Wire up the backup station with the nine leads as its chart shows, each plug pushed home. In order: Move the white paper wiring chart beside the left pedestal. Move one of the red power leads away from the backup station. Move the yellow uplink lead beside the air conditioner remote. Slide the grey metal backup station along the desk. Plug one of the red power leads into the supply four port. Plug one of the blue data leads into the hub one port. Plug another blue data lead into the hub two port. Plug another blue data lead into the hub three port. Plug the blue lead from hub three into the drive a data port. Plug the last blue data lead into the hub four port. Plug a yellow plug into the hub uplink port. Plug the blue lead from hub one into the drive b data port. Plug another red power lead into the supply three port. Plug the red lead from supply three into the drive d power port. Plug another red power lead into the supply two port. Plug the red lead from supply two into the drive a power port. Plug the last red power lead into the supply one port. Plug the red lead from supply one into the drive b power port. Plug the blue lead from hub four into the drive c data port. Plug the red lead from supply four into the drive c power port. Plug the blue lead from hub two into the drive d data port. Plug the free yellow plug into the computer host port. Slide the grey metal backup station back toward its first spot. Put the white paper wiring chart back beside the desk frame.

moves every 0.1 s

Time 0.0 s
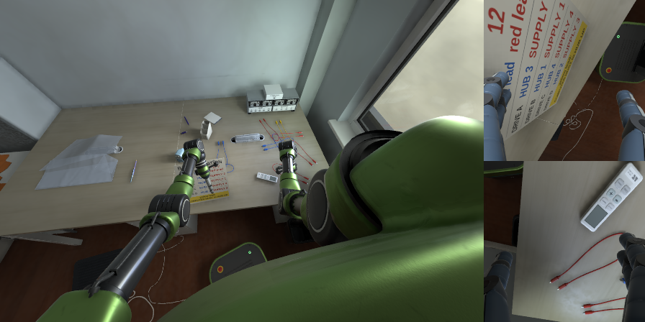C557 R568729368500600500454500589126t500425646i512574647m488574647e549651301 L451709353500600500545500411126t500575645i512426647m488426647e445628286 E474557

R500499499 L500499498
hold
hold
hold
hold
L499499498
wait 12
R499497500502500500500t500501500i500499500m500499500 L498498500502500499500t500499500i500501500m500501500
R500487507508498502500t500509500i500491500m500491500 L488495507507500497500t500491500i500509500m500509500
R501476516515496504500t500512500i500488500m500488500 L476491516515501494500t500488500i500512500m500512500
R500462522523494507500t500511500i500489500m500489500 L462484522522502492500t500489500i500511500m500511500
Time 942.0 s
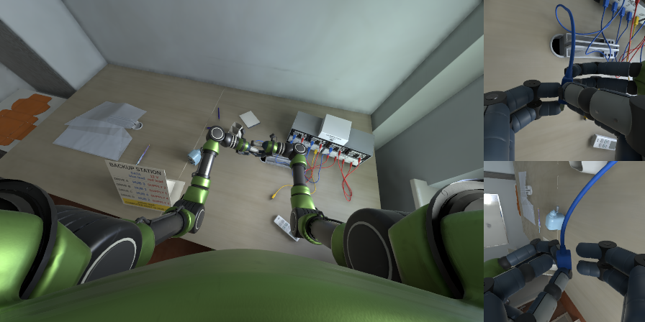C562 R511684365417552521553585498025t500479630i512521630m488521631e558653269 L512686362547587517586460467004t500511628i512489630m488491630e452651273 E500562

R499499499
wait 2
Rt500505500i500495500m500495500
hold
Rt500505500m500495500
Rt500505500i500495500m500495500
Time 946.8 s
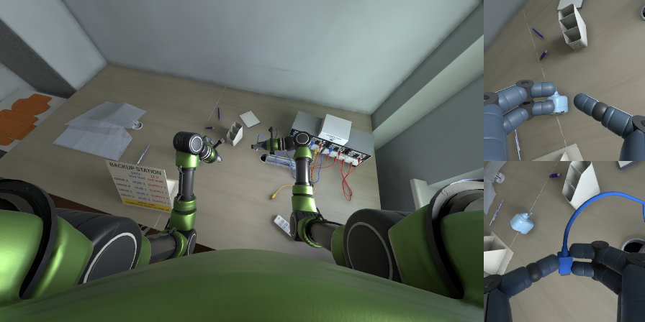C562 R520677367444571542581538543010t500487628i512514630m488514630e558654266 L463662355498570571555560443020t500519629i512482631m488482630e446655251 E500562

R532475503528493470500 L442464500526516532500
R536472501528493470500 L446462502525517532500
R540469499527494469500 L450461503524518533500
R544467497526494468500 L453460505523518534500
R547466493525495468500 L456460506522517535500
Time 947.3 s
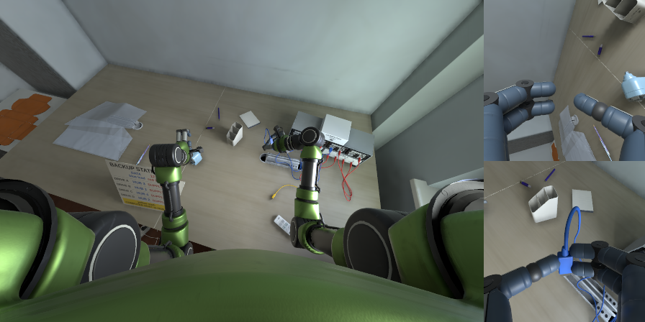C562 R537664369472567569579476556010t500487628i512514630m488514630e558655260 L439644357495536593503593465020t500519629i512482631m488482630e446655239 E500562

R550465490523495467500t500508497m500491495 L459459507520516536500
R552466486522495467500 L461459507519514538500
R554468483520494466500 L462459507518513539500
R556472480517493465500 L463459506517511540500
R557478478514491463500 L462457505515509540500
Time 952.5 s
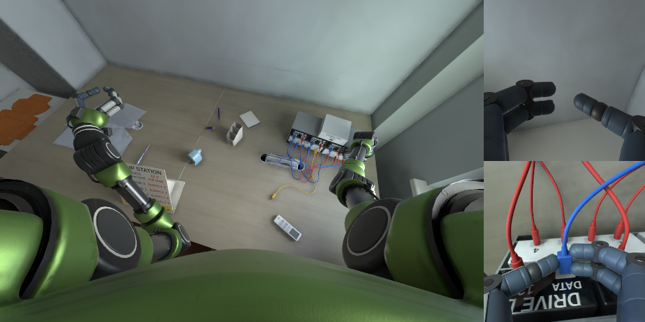C562 R660711369502598521407494536010t500487628i512514630m488513630e594632297 L391586359509487599401489507020t500519629i512482631m488482630e441655253 E500562

R504498508
R504498509
R504498509
R504498508
R504497508t500514491i500489495m500488494
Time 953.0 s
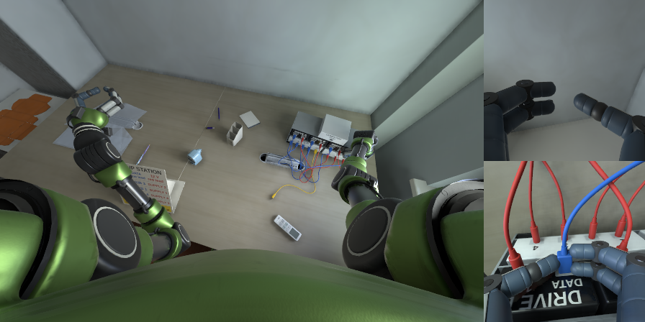C562 R661711371501598521407494536010t500487628i512514629m488513630e595630299 L391586360509487599401489507020t500519629i512482631m488482630e441655253 E500562

hold
hold
hold
R502497505 L501500501
R501497501
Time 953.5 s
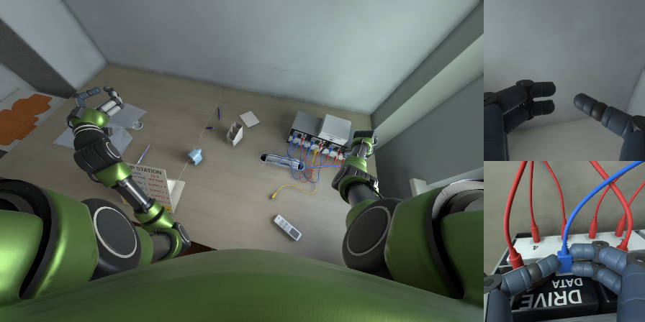C562 R661711371502598522407494536009t500487628i512514630m488514630e595630299 L391586360509487599401489507020t500519629i512482631m488482630e441655254 E500562

R499497498
R498498496
R497498496
hold
hold
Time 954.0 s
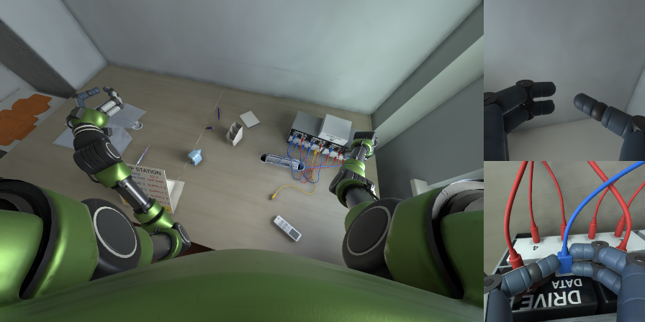C562 R660711369502598522407494535009t500487628i512514630m488514630e593633296 L391586359509487599401489507020t500519629i512482631m488482630e440655252 E500562

hold
hold
R499498499
hold
R499498498
hold
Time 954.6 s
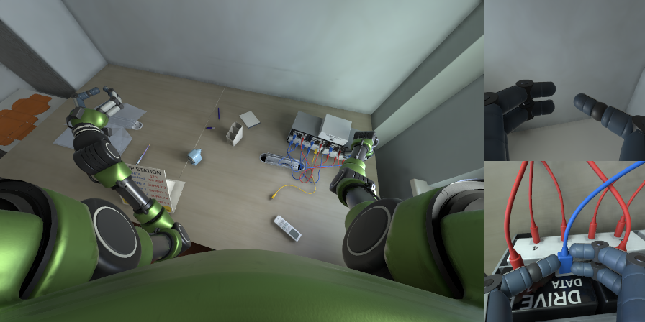C562 R660711369502598522407493535009t500488628i512514630m488514631e593632296 L391586359509487599401489507020t500519629i512482631m488482630e440655252 E500562

Rt500511493i500490495m500489494 L499501499t500503500i500497500m500497500
Rt500505497i500496498m500495498 L507509502498502494500
Rt500499500i500501500m500501500 L517521505494505486500t500502500
R497496494t500498500i500502500m500502500 L528534508490509478500
R495493488t500497500i500503500m500503500 L537543509487511473500
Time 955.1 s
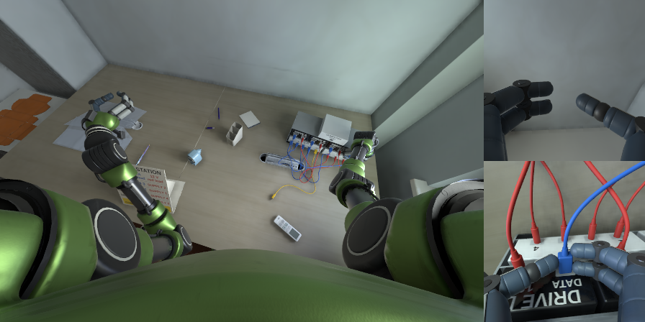C562 R660710369502598522407494536013t500486628i512515630m488516631e593633296 L397593361512491599401504513025t500521629i512480631m488480630e442655250 E500562

R493485483t500497500i500503500 L545549507485511469500
R491477481m500502500 L550552504483511466500
R489465483502499499500t500497501 L554553500482510464500
R486454486504498497500 L556552496481510464500
R482443491508497495500 L557551492480508465500
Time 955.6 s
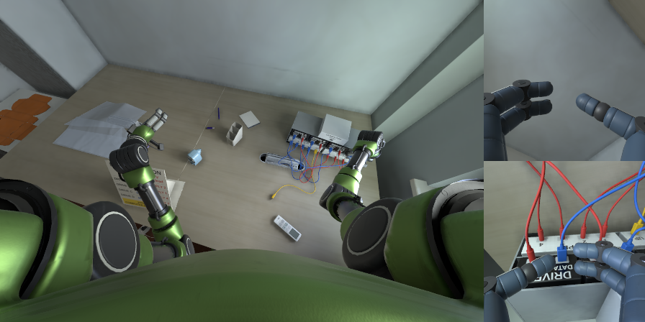C562 R656696362504597525406495534019t500482629i512518631m488518631e586642286 L423619363529506596424562519025t500521629i512479631m488480630e446656243 E500562

R477435496513496493500 L558550489479507465500
R473431497518495492500 L558548486479505465500
R471430496522493491500t500499500 L558548483478504465500
R470430495525492492500 L558547481476502466500
R470429496527491493500 L558547479475501467500
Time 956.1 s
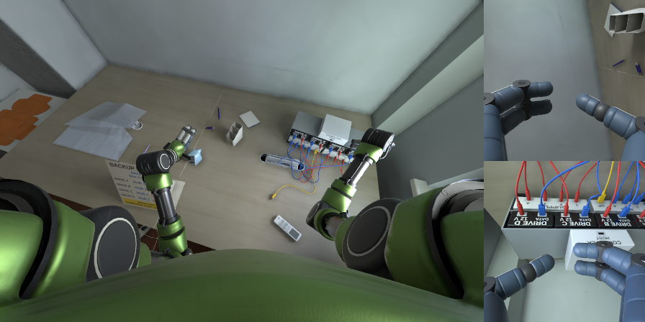C562 R644665361512583554403498524020t500480629i512518631m488518631e574650272 L450641357540518590469595495025t500521629i512479631m488480630e448655234 E500562

R471429498528491494500 L558547478473499468500
R471429501529490494500 L557548477472497469500
R471430503530490493500 L555549476470495471500
R471430505530490493500 L554550476469493473500
R471430505530491494500 L553552476467492476500
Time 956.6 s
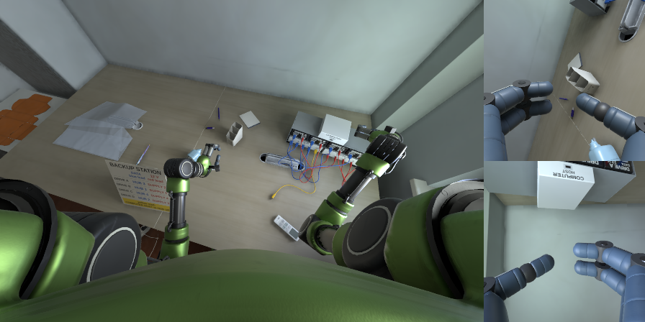C562 R631633362508551586400500509021t500480629i512518631m488518631e567654261 L476664347545537582516587453025t500521629i512479631m488480630e446654228 E500562

R470430505530491494500 L552553477466490478500
R469430504529491495500 L551554478466488482500
R469431503529491495500 L550554478465486485500
R469434501528491495500 L551554478465485489500
R469439499527491496500 L551554478465485492500
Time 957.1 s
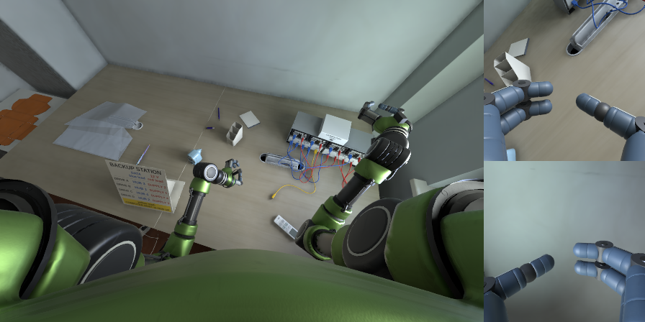C562 R617602364498510600400507497021t500480629i512518631m488518631e563655256 L499689337541565563547544424025t500521629i512479631m488480630e442655232 E500562

R472446497524492497500 L553552478466485496500
R475454496520493497500 L555550477467484500500
R483470496513495498500 L558545475469484503500
R492485497507497499500 L560541473471484506500
L561534472473484508500
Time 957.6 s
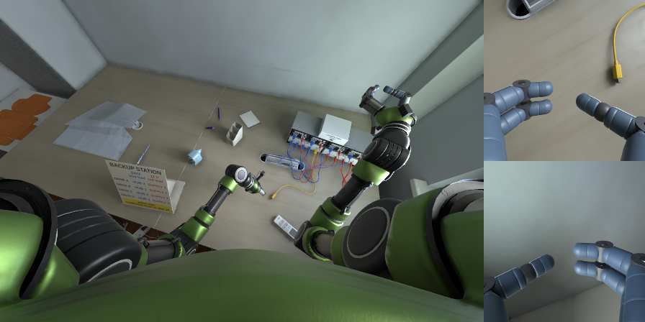C562 R609586363490487599401511491021t500480629i512518631m488518631e562655255 L524712325526591533566508426025t500521629i512479631m488480630e447656247 E500562

L560528471476485509500
L554519472481487509500
L547513474486490508500
L531506482491494505500
L515502491
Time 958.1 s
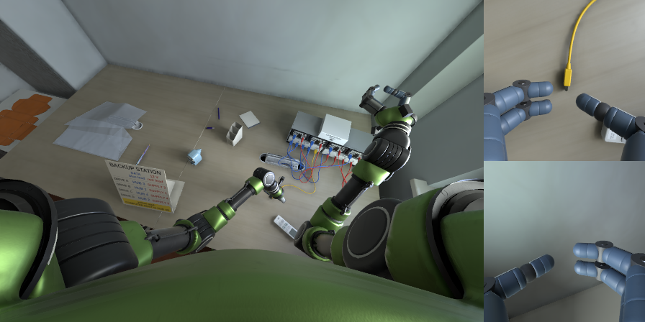C562 R609586363489487599401511491021t500480629i512518631m488518631e561655255 L544720314510599513577501436025t500521629i512479631m488480630e461653260 E500562

hold
L500499499
L500499500500500500500
hold
hold
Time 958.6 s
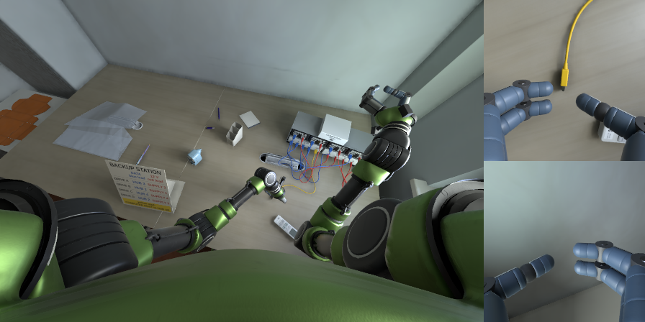C562 R609586363489487599401511491021t500480629i512518631m488518631e562655255 L545720314510599512577500437025t500521629i512479631m488480630e462653261 E500562

L499499499
hold
R497498499
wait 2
R498499499
hold
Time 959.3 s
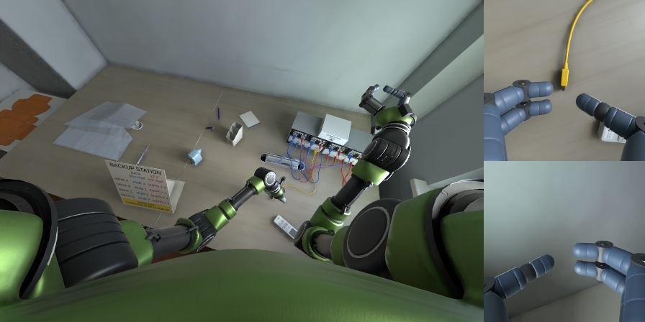C562 R608586363489487599401511491021t500480629i512518631m488518631e562655255 L545720314510599512577500437025t500521629i512479631m488480630e462653261 E500562

hold
L500510499
L500521499
L500528499
L499526500500501499500
